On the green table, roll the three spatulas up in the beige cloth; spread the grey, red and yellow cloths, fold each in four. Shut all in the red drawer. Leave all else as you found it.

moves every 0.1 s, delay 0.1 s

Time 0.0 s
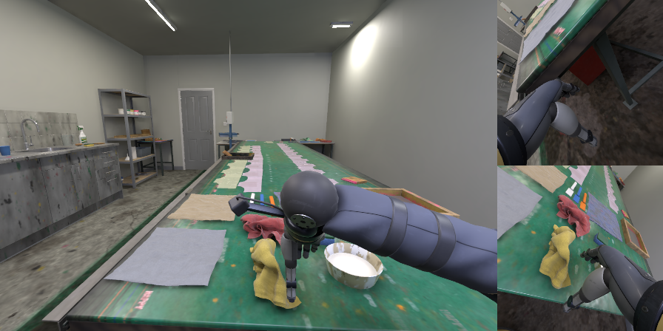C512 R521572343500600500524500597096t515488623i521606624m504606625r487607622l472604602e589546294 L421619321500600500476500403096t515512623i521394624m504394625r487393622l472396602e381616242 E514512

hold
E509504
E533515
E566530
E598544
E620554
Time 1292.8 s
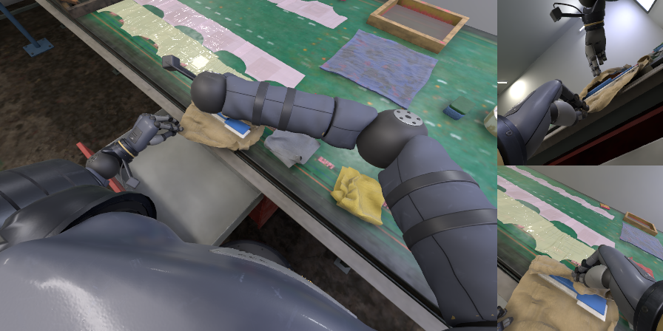C562 R480609360475593527549488586000t514544625i524547625m504549627r490543556l478542551e556570300 L445626352560554559461584462000t515461625i525453625m505452626r490457556l478459551e391605241 E522562

R494506488504498502500
R495509490503498501500
R497512492502499501500
R498513495e500516495
R499512498e499518494
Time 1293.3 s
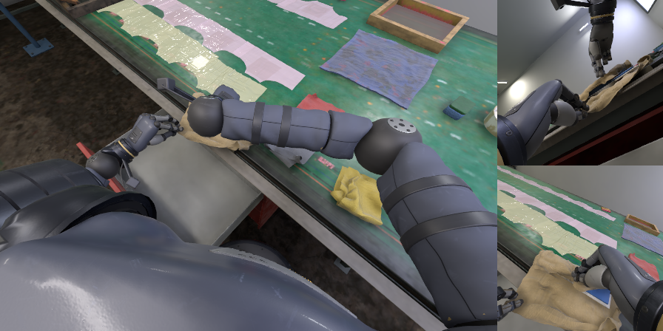C562 R477612355473591532548484586000t514544625i524547625m504549627r490543556l478542551e557574299 L445625352560554559461584462000t515461625i525453625m505452626r490457556l478459551e391605241 E522562

R499511499e499515495
R500509499e499512496
R501507500500500500500
R502505502
hold
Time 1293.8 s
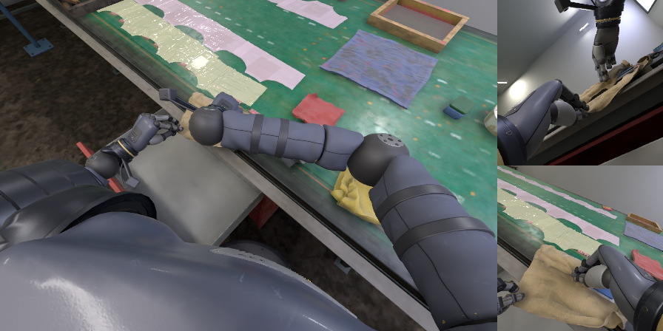C562 R476616354472590532547484586000t515543625i524547625m504548626r490543556l478542551e556580297 L445625352560554559461584462000t515461625i525453625m505452626r490457556l478459551e391605241 E522562

hold
R501504500
R501503499t502513495i499497499m501494496r500500502l500500501
R500503499t501500498i501505500m502504498r500497503l501499504
R500502498499500500500t500490499i501511501m502513500r500498505l501498507
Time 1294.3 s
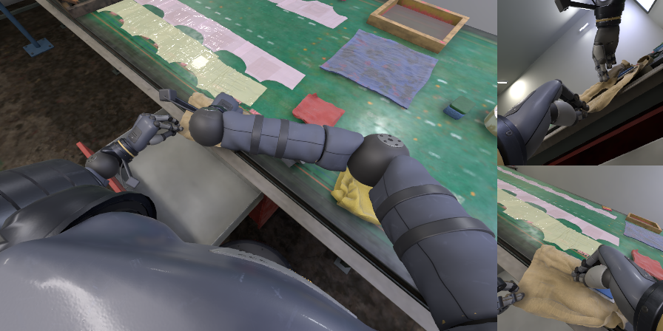C562 R476616354472590533547483586000t515544625i524548625m504549626r490543556l478542551e556580297 L445625352560554559461584462000t515461625i525453625m505452626r490457556l478459551e391605241 E522562

Rt500487499i500509499m502513499r500499504l500499504
Rt500488500i500510499m501513500r500500503
Rt500495500i499507500m501510501r500500502l500500502
Rm500508502r500500502
Rr500500502
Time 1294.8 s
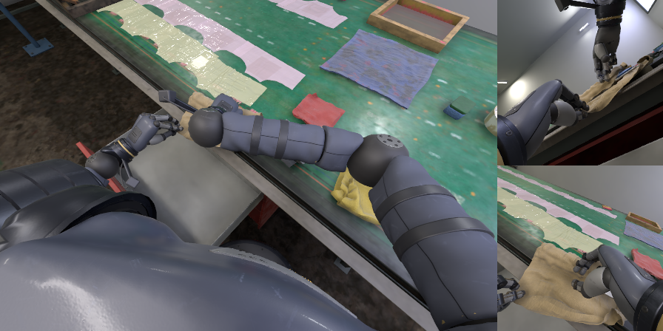C562 R476616353473591532547484587016t515531624i524561625m507564624r490540562l478540557e556581297 L445625352560554559461584462000t515461625i525453625m505452626r490457556l478459551e391605241 E522562

Rr500500502
R500497499499499499500t500492500i500509500m500509500r500500502l500499501
R500489497499496499500t500487500i500513500m500515500r500500502
R500484495498492499500m500515500
R503484494497489498500m500503500
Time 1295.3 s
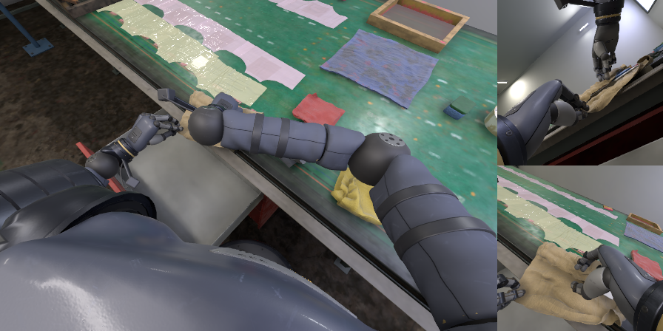C562 R476614353473591530545484588032t515525624i523570626m507575625r490540566l478539559e557579297 L445625352560554559461584462000t515461625i525453625m505452626r490457556l478459551e391605241 E522562

R504489493497487497500m500496500
R506495493497486496500m500494500
R507499492497486496500e519492500
R508500491498486496500e520492499
R508500491498486496500e520493498
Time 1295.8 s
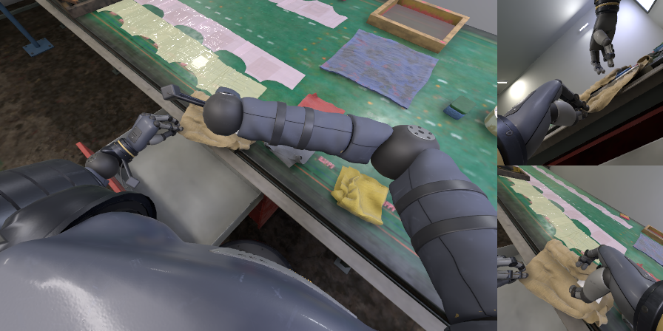C562 R478610348472594518522488597042t515518624i523575626m507576625r490540566l478539560e566575298 L445625352560554559461584462000t515461625i525453625m505452626r490457556l478459551e391605241 E522562

R509501491498485496500e519493498
R510501490498485496500
R511501489498485495500
R511502489499484495500
R512503488500484495500
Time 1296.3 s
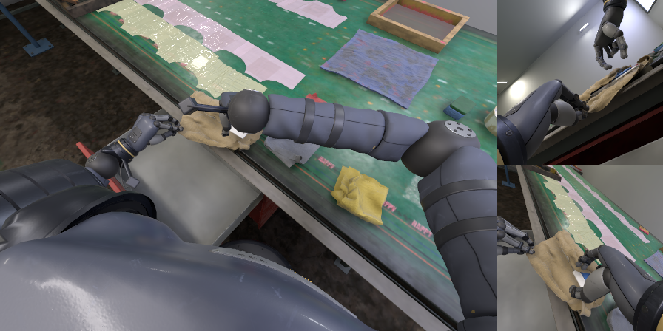C562 R484610342477597508492490599042t515518624i523575626m507575625r490540566l478539560e576571296 L445625352560554559461584462000t515461625i525453625m505452626r490457556l478459551e391605241 E522562

R514503487500484495500
R514504487500484494500
R513505488500485495500
R511504489500488496500e515492495
R508503492500492497500e510492497
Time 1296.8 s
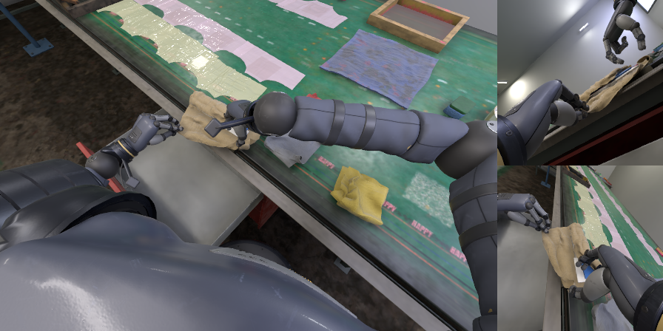C562 R491613335486599502462492592042t515518624i523575626m507575625r490540566l478539560e587568293 L445625352560554559461584462000t515461625i525453625m505452626r490457556l478459551e391605241 E522562

R504502497500496499500
hold
hold
hold
R499502499500498499500
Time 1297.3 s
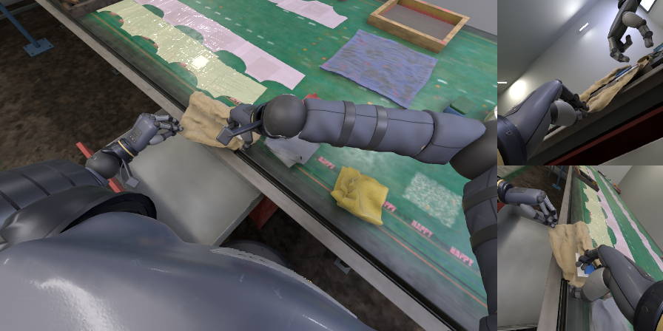C562 R493614333488599501455493589042t515518624i523575626m507575625r490540566l478539560e590566292 L445625352560554559461584462000t515461625i525453625m505452626r490457556l478459551e391605241 E522562

R498505499499494498500
R497508499499491497500
R496509498499489497500
R496510497499488497500
R496510498499489497500
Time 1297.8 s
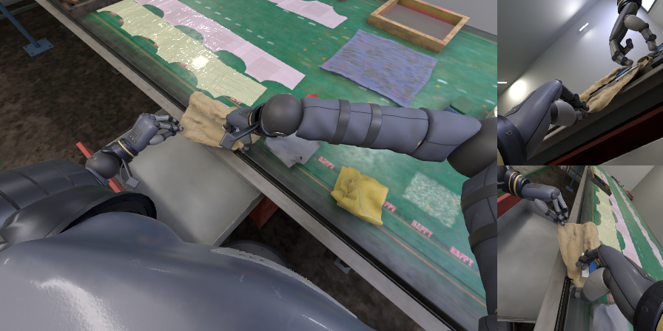C562 R492617332492600498442497581042t515518624i523575626m507575625r490540566l478539560e589565293 L445625352560554559461584462000t515461625i525453625m505452626r490457556l478459551e391605241 E522562

R496508498499491498500
R498506499500493498500
R499504499500496499500
hold
hold
